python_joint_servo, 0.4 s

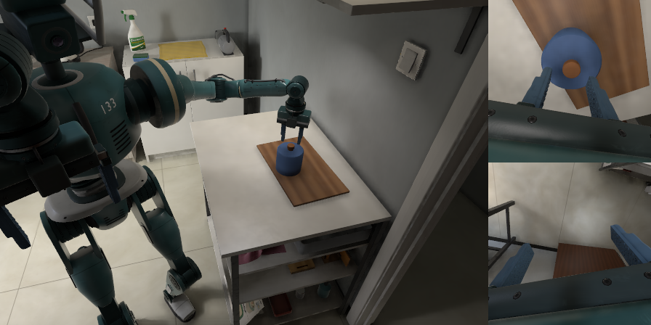R joints 116 26 -75 89 -64 115 -108, 404 -101 489, 0 0 -100, 0 100 0, 110. L joints -47 53 64 98 67 -103 -86, 184 634 157, 0 0 -100, 87 50 0, 50. Torso joints 414. Base. Camera 768 -99 812, -58 50 -64, 65 76 0
right.servo_j([2.029, 0.461, -1.308, 1.559, -1.122, 2.013, -1.885])
right.gripper.move(0.110)
left.servo_j([-0.828, 0.925, 1.123, 1.707, 1.167, -1.798, -1.505])
left.gripper.move(0.050)
torso.move(0.414)
base.move(0.000, 0.000, 0.000)

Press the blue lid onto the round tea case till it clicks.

right.servo_j([2.028, 0.461, -1.308, 1.560, -1.123, 2.012, -1.884])
left.servo_j([-0.867, 0.878, 1.239, 1.892, 1.220, -1.925, -1.408])
